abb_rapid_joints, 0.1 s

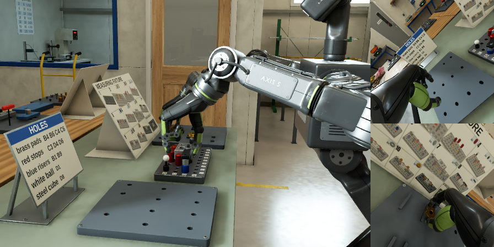R joints 106 57 -120 92 71 -44 47, 581 -324 39, 1 0 -100, 100 1 1, 25, tips 15 26 124, 24 66 125, 6 67 125, -10 41 58, -21 39 53. L joints 83 89 -66 117 86 -70 20, 423 384 156, 0 0 -100, -99 17 0, 28, tips 15 -17 124, 15 -77 125, 6 -43 75, -10 -40 66, -22 -39 60. Torso joints 408. Base. Camera 296 1172 399, 14 -96 -22, -99 -15 2
T_ROB_R: MoveAbsJ [106.4,56.6,-119.8,92.3,71.4,-44.0,46.6], vmax, fine, tool0;
T_ROB_R: g_MoveTo 25.5;
T_ROB_R: Set_thumb [15.1,26.1,123.9];
T_ROB_R: Set_index [23.8,66.2,125.1];
T_ROB_R: Set_middle [6.3,66.9,125.2];
T_ROB_R: Set_ring [-9.5,40.9,58.1];
T_ROB_R: Set_little [-21.0,39.5,52.9];
T_ROB_L: MoveAbsJ [83.0,89.1,-66.0,117.1,85.5,-70.1,19.6], vmax, fine, tool0;
T_ROB_L: g_MoveTo 28.2;
T_ROB_L: Set_thumb [15.1,-17.0,124.4];
T_ROB_L: Set_index [15.4,-76.9,125.2];
T_ROB_L: Set_middle [6.2,-43.4,74.5];
T_ROB_L: Set_ring [-9.6,-40.3,65.7];
T_ROB_L: Set_little [-21.6,-39.3,59.5];
Set_torso [408.1];
Set_base [0.0,0.0,0.0];

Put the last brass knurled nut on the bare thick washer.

T_ROB_R: MoveAbsJ [108.4,56.3,-119.0,94.9,80.7,-41.6,30.6], vmax, fine, tool0;
T_ROB_R: g_MoveTo 10.9;
T_ROB_R: Set_thumb [16.1,38.1,121.9];
T_ROB_R: Set_index [22.8,61.2,124.1];
T_ROB_R: Set_middle [6.3,59.9,123.2];
T_ROB_R: Set_ring [-10.5,41.9,56.2];
T_ROB_R: Set_little [-21.0,40.5,51.9];
T_ROB_L: MoveAbsJ [82.9,89.1,-66.1,117.1,85.5,-69.9,19.6], vmax, fine, tool0;
T_ROB_L: Set_thumb [15.1,-16.6,124.3];
T_ROB_L: Set_index [15.5,-77.8,124.8];
T_ROB_L: Set_middle [6.2,-43.4,74.6];
T_ROB_L: Set_ring [-9.7,-40.2,65.7];
T_ROB_L: Set_little [-21.4,-39.4,59.5];
Set_base [0.0,-0.1,0.0];
